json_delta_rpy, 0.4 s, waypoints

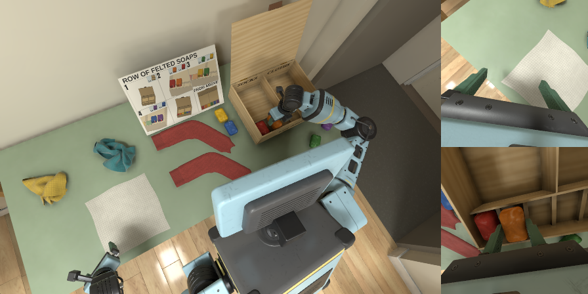R 474 -336 936, -1 0 -100, -2 -100 0, 46. L 306 545 937, 44 25 -86, 50 -86 0, 110. Base. Camera 268 181 1868, 21 -23 -95, -49 -87 10

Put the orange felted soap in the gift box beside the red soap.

{"right": {"position": {"x": -0.7, "y": -0.7, "z": -21.8}, "grip": 0.40}, "left": {"position": {"x": -0.3, "y": -0.1, "z": 0.1}}, "base": {"forward": 0.1, "left": -0.2, "turn_left": 0.0}}
